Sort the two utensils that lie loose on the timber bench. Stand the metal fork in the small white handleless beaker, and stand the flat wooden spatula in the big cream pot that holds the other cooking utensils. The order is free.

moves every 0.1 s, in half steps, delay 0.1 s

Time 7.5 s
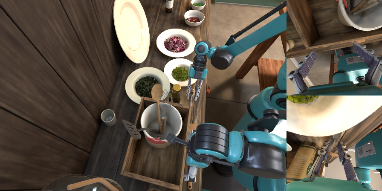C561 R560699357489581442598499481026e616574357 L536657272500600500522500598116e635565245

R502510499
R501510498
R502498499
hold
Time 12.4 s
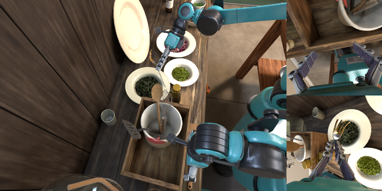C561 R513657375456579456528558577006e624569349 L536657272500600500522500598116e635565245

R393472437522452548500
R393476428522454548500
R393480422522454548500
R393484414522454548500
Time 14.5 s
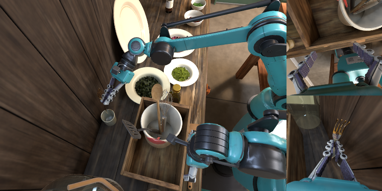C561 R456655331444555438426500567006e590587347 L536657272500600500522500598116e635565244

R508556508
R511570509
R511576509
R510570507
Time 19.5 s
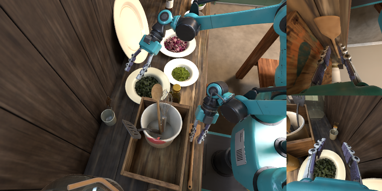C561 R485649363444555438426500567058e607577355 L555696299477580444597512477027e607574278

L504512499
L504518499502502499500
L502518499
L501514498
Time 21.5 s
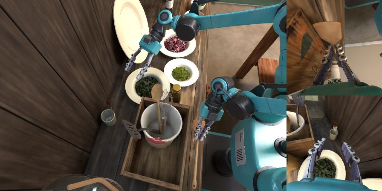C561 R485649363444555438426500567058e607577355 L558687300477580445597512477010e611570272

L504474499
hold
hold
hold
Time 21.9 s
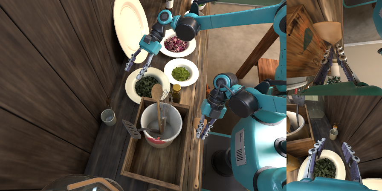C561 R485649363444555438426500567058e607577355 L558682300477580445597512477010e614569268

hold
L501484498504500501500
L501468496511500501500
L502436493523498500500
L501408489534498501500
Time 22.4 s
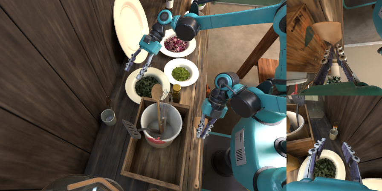C561 R485650363444555438426500567058e607577355 L558679300477582448597513477010e616568265

L499380488544496500500
L496362487551496502500
L492350488554496501500
L490346486555496503500
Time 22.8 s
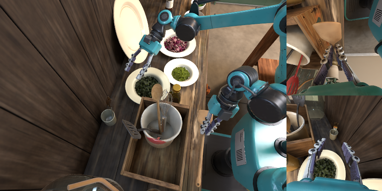C561 R485649363444555438426500567058e607577355 L557659299478593470597517484010e630565243

L486348487555496503500
L482350488557496503500
L479352491559496502500
L473356493561496502500
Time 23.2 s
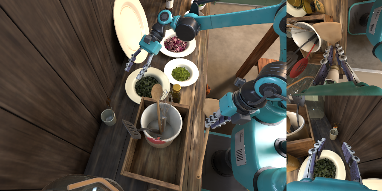C561 R485649363444555438426500567058e607577355 L555634297479598501597521492010e649570227

L469362494563496503500
L463372494565496503500
L457386495567494502500
L451402497567494502500
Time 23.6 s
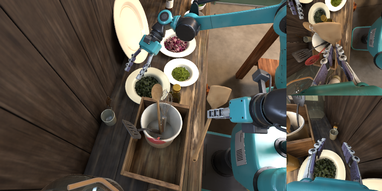C561 R485649363444555438426500567058e607577355 L550612296478591536597522503010e660573231

L446426501567494502500
L442448500568494504500
L444472499563496503500
L449488498555496503500
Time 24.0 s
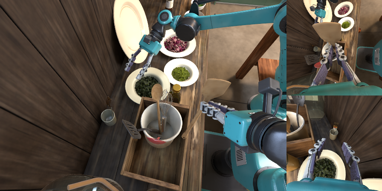C561 R485649363444555438426500567058e607577355 L541600297476570567597519514010e661572242

L462500498542496503500
L475506499529498500500
hold
L496500499506500500500
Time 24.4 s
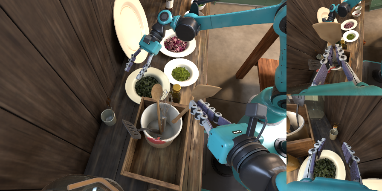C561 R485649363444555438426500567058e607577355 L534601297475552582597516520010e658570247

hold
hold
hold
L502514499
L502532499
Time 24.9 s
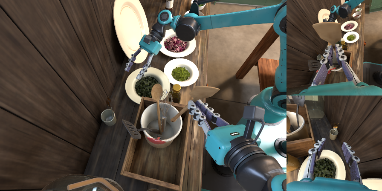C561 R485649363444555438426500567058e607577355 L533601297475550583597516520010e657570248

L500564500
L499590498
L499612498
L499622498
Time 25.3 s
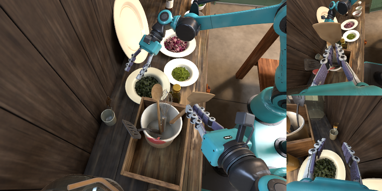C561 R485649363444555438426500567058e607577355 L533610297475550583597516520010e656570248

L500624500
L500624500
L500616500
L499602498
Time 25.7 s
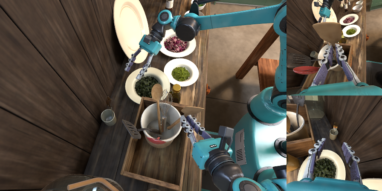C561 R485649363444555438426500567058e607577355 L533632297475549583597516520010e649568247

L499578498
L501552498
L502530499
L502516499
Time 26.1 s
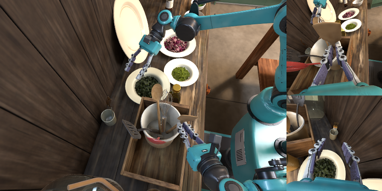C561 R485649363444555438426500567058e607577355 L532647297474550583597516520010e639566247

hold
hold
L501500498
hold
hold
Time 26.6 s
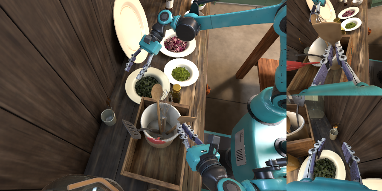C561 R485649363444555438426500567058e607577355 L532649297474550583597516520010e637566247

L502498499500500500500
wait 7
L502498499500500500524
hold
hold
hold
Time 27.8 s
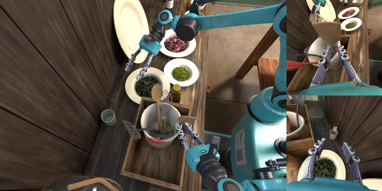C561 R485649363444555438426500567058e607577355 L532650297474550583597516520030e637566247

L503494495
L504490486
L509484473498500501508
L518470451
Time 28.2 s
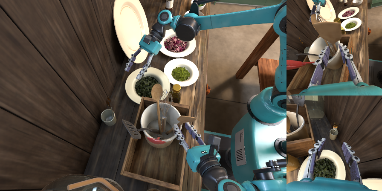C561 R485649363444555438426500567058e607577355 L532649296474550583597516521037e638566247

L526460430500500500507
L535450411
L542446399500500500508
L547444393
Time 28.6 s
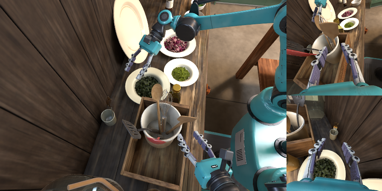C561 R485649363444555438426500567058e607577355 L537643284474550583597516521052e645567250

L547448400500500500503
L539458418
L527470442
L516482468
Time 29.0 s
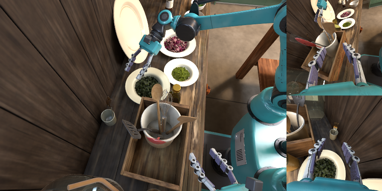C561 R485649363444555438426500567058e607577355 L544635268474550582596516521060e651569257

hold
hold
hold
hold
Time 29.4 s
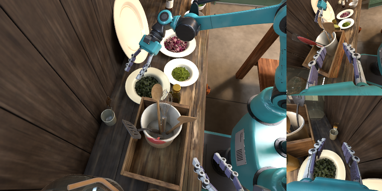C561 R485649363444555438426500567058e607577355 L545633266474550582597516521060e651569259

hold
hold
hold
hold
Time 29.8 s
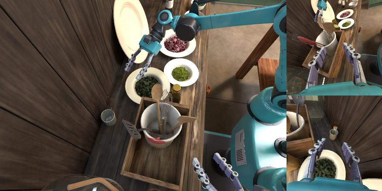C561 R485649363444555438426500567058e607577355 L545633266474550583597516521060e651569259

hold
hold
hold
hold
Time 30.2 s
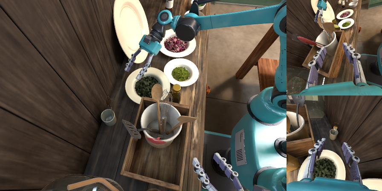C561 R485649363444555438426500567058e607577355 L545633266474550583597516521060e651569259

done
